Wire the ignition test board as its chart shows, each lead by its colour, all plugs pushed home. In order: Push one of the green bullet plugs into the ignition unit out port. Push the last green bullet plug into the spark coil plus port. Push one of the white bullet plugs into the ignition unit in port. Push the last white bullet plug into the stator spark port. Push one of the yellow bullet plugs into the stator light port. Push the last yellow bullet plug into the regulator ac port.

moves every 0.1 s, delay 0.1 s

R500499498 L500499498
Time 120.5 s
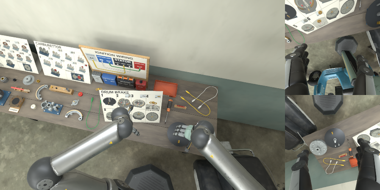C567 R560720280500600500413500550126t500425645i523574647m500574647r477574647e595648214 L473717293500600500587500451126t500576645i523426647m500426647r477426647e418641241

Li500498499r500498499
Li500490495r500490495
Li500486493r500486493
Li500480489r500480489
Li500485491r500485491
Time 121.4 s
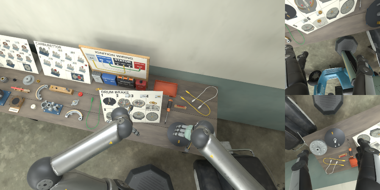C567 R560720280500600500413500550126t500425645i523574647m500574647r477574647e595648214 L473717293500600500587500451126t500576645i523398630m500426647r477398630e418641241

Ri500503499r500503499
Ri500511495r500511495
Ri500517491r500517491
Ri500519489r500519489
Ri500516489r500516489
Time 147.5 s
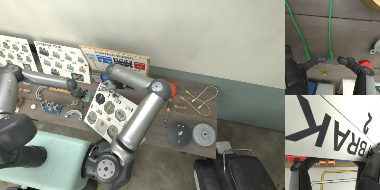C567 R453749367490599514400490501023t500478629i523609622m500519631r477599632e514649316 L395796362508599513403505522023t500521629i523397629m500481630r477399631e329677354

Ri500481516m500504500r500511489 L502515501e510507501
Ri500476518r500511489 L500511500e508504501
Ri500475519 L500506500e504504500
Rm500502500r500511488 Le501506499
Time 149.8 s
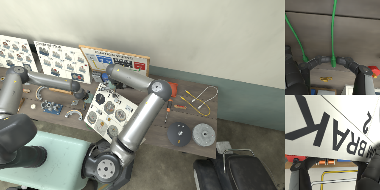C567 R453749367490599514401490501023t500478629i523608623m500519630r477601631e514649316 L397801362508599514403505523010t500517628i523397629m500489630r477400632e333681354

Ri500455527r500512486 L500503498500499500500t500494497i500506505m500511493r500502502
Ri500454528m500504501r500512485 Lt500492496i500506505m500514491r500505504
Ri500453528r500512485 Li500506505r500507505
Rm500504501r500512485 Lt500491497i500506505m500513492r500507505
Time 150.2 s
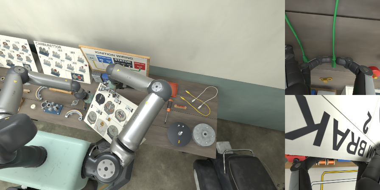C567 R453749367490599514401490501022t500478629i523608623m500519630r477601631e514649316 L397801362508599514403504522007t500516627i523400632m500491629r477403634e333681354

Rr500511486 L498494499r500507505
Rr500511486 L496482500500500500500i500506505m500514492r500507504
Rm500504501r500510487 L492469502i500506505r500506504
Rr500510487 L487460504t500494498i500507505m500510495r500504502
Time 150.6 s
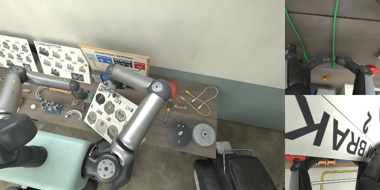C567 R453749367490599514401490501023t500478629i523608623m500519630r477601631e514649316 L396798362508599514403505522007t500515627i523405636m500491630r477411640e331679354

Rm500505501r500510487 L479460506t500496499m500509496r500504502e476470496
Ri500453528r500510487 L474462508t500494498i500503502m500510494e471472493
Ri500456527r500510487 L471465509499501500500t500493497m500512493r500503502e469475489
Rr500510487 L469466510t500492495m500513491r500503501e467477486
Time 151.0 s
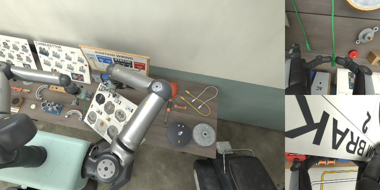C567 R453748367490599514401490501023t500478629i523608624m500519631r477600631e514649316 L388781365508599514403505522007t500516628i523411640m500491630r477417643e320667352

Rr500510487 L469466510500501500500t500491495i500501501m500515490e468479484
Rr500511487 L470468509t500493496m500513492e471480483
Ri500455527r500511486 L475474507t500494497m500511494r500503501
Rr500511486 L481479506t500495498i500500499m500509495
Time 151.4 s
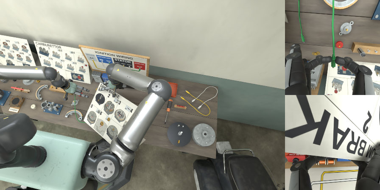C567 R453748367490599514401489501024t500478629i523608624m500520631r477600632e514649316 L374767369508599514403505523006t500515628i523412641m500491630r477420644e305658345

Rr500511486 L490488503t500496498i500499499m500508495
Rm500503501r500511486 L496495501t500497498m500507496
Rr500511486
Rr500511486 L501500500500500500500
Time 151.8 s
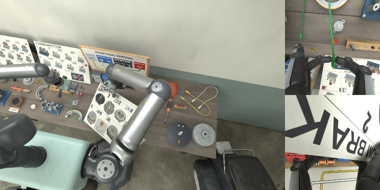C567 R453748367490599514401490501024t500478629i523608624m500520631r477600632e514649316 L369761371508599514403505523007t500516628i523416643m500491630r477423645e300655341

Rr500511486
Rr500511486
Rr500511486
R502506498502499494500m500502500r500511486
R502506498502498494500r500511486
R501506499502496494500r500511486
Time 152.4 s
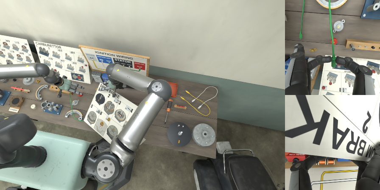C567 R453748367490598514401489500024t500478629i523608624m500520631r477600632e515649316 L369761371508599513403505523008t500516628i523416643m500491630r477423645e300655341

R500506500503495494500r500511486
R499506501504494495500r500511486
R499506502504492495500r500511486
R499506502504491495500r500512486e490497506
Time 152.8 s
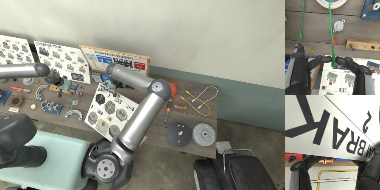C567 R452748369488598515401488494023t500478629i523607624m500520631r477599632e515649316 L369761371508599513403505523008t500516628i523416643m500491630r477423645e300655341

R498506503504491496500r500512486
R497506503504491496500r500512486
R497506503504491496500m500503500r500512486
R497506503504491496500r500512485
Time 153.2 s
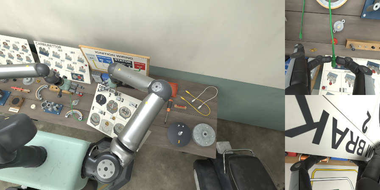C567 R450748371483597516403486481023t500478629i523607624m500519631r477599632e515649316 L369761371508599513403505523008t500516628i523416643m500491630r477423645e300655341

R497507503505491496500r500512486
R497507503505491497500m500503500r500512486
R498507502505491497500r500512486
R498506502505492496500r500512486
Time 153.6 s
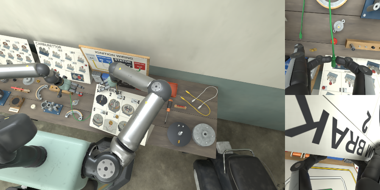C567 R448749373478596515407484468023t500478629i523607624m500519630r477599632e514650316 L369761371508599513403505523008t500516628i523416643m500491630r477423645e300655341

R498506502505493496500r500512486
R497507502505494497500r500512486
R498507501505494497500m500503501r500512486
R499506500r500512485
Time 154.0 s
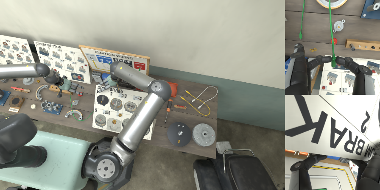C567 R446749375474595515411483458023t500478629i523607624m500519630r477599632e514650316 L369761371508599513403505523008t500516628i523416643m500491630r477423645e300655341

R500506499504499495500m500503501r500512485
Rr500512486
Rr500512486
Rr500512486
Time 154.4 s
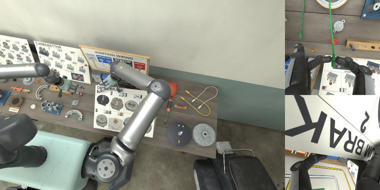C567 R445749376473595514413482454023t500478629i523607624m500519630r477599632e514650317 L369761371508599513403505523008t500516628i523416643m500491630r477423645e300655341

Rr500512486
Rr500512486
Rr500512486
R502506497505499496500r500512486
R502506496506499497500m500504501r500512486
R503506496506498497500r500512486
R503506495507498498500r500512486
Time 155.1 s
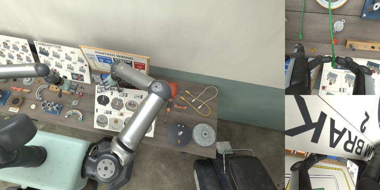C567 R446749375472595515413482453023t500478629i523607624m500519631r477599632e515651316 L369761371508599513403505523008t500516628i523416643m500491630r477423645e300655341

R504506495507498498500r500512486
R504506495507497499500r500512486
R503506495508497499500r500512486
R504505495508498499500m500503500r500512486
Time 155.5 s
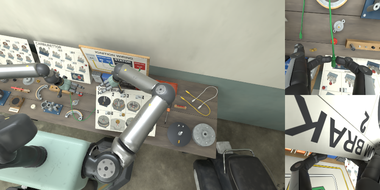C567 R447748374467593517416480449024t500478629i523607624m500520631r477599632e519652313 L369761371508599513403505523008t500516628i523416643m500491630r477423645e300655341

R503506496507498498500r500512486
R503506497507498498500r500512486e505500496
R502506497507499498500m500503501r500512486
R501504494506500497500r500512486
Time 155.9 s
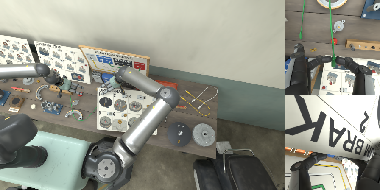C567 R448748373463591519420479444024t500478629i523607624m500520630r477599632e523652310 L369761371508599513403505523008t500516628i523416643m500491630r477423645e300655341

R500502489r500512486
R499500485506501496500r500512485
R499498482507501496500i500455526m500502500r500512485
R498496479507501497500i500455526r500512486
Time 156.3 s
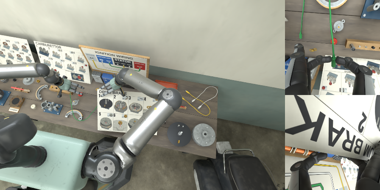C567 R448747369462590521420480444024t500478629i523606626m500520631r477599632e526652307 L369761371508599513403505523008t500516628i523416643m500491630r477423645e300655341

R498495478507500497500m500502500r500512486
R498494478506500497500r500512485
R498494478506501497500r500513484
R498496479506500498500m500501500r500515482e504495493
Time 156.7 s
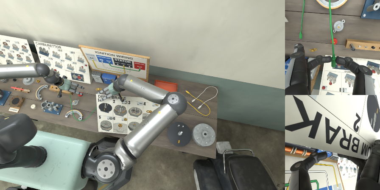C567 R447744360463590525420483443024t500478629i523600632m500520631r477597634e530651303 L369761371508599513403505523008t500516628i523416643m500491630r477423645e300655341

R498497478505499498500i500465515m500499500r500517482e505496493
R499500478i500467515m500499500r500516482e507502493
R499504478504499499500i500469514r500516482e504504495
R500508480505499498500i500472513r500516482e504505496
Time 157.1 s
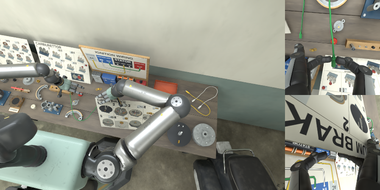C567 R445741353464589529419486444024t500478629i523591638m500520631r477596635e532649299 L369761372508599513403505523008t500516628i523416643m500491630r477423645e300655341

R500510482i500474512r500516482
R501512485i500476512m500499500r500515482
R501513487506498496500i500477511r500515483
R501512490i500478512r500514484
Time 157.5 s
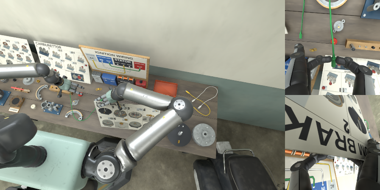C567 R445741348463588529419484444024t500478629i523593637m500520631r477600632e534649296 L369761371508599513403505523008t500516628i523416643m500491630r477423645e300655341

Ri500478512m500499500r500513484
Ri500479512r500513483
Ri500480512r500513483
Ri500481511m500503501
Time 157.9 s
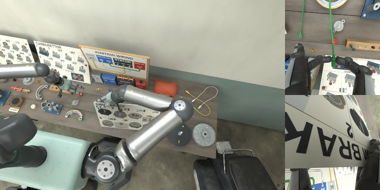C567 R445742346463588530418485444021t500478629i523596634m500517630r477603628e535650296 L369761371508599513403505523008t500516628i523416643m500491630r477423645e300655341

Ri500482511m500504501r500513483
Ri500483511r500513483
Ri500484510r500513483
R500502496503497498500i500485510m500504500r500513483
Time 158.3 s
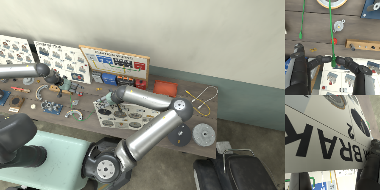C567 R445742346464588531418486444022t500479629i523598633m500518631r477605627e534650296 L369761371508599513403505523008t500516628i523416643m500491630r477423645e300655341

R500498496503497499500i500486509r500513483
R499492496i500488508r500512483
R500488495503498500500i500488508r500512483
R499490492i500489508m500504501r500512484
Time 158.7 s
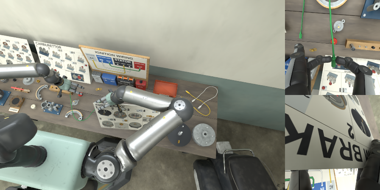C567 R445741345465588531419487443022t500479629i523598632m500519630r477606626e535649296 L369761371508599513403505523008t500516628i523416643m500491630r477423645e300655341

R499493488r500510485
R499496485i500492506r500508487
R499498484m500502500r500507489
R499501485r500506490
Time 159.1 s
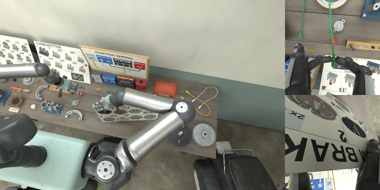C567 R445738341464588532419488443025t500479629i523594636m500521631r477611620e536648293 L369761371508599513403505523008t500516628i523416643m500491630r477423645e300655341

R499504487i500498502m500501500r500506491 Lt500496498i500495497m500506497
R499507491i500499500r500503494e500502501
R499509494i500502498m500500499r500495506
R500508497i500503497r500493508
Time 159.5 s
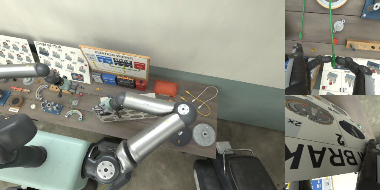C567 R444739336463587532419487443025t500478629i523595635m500521631r477613618e537649292 L369761371508599513403505523008t500516628i523413642m500491631r477423645e300655341

R500507498i500502498m500501500r500492508
Ri500502498r500494506
Ri500502498
R500504499i500503497
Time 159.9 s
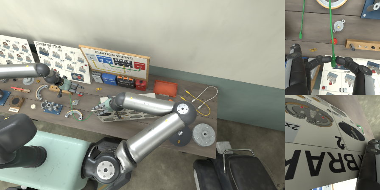C567 R444740336463588531419486443023t500478629i523596635m500519630r477604627e537649293 L369761371508599513403505523008t500516628i523411640m500491631r477423645e300655341

Ri500504496r500499501
R500504498501500499500i500504495
R502504497497503499500i500505495
R503504496493506499500i500505495
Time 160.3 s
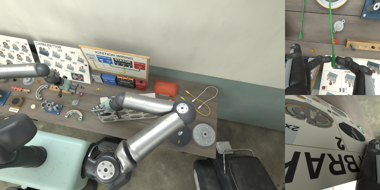C567 R444741335464588530418486444023t500478629i523597634m500519630r477603629e536649293 L369761371508599513403505523008t500516628i523411640m500491631r477423645e300655341

R503504496491507498500i500505494
R503502496490507498500i500505494m500501501
R503501499489507498500i500505493
R502501503488507498500i500505493
